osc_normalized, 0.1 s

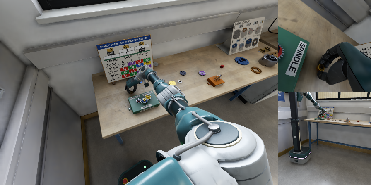R 609 -251 877, 3 8 -100, 35 93 9, 15, tips 15 28 125, 24 60 126, 6 57 125, -10 40 66, -21 39 60. Base. Head -30 54. Camera 116 -41 1598, 51 -29 -81, -50 -87 0

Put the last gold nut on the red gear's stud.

[0.000, 0.000, 0.000, 0.000, 0.000, 0.000, 0.76, 0.000, 0.000, 0.000, 0.000, 0.000, 0.000, 0.000, -0.009, 0.000, 0.000, 0.000, 0.000, 0.000, 0.000, 0.000, 0.000, 0.000, 0.000, 0.000, 0.000]
